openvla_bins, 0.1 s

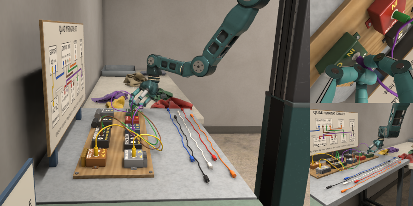R -100 17 1443, -62 75 -22, -60 -64 -48, 11, tips 0 15 130, 12 7 151, -11 7 151. Base. Camera 1310, 3 -97 -24

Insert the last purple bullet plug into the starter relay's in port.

128 128 128 128 128 128 43 128 128 128 129 129 127 127 129 127 128 128 128
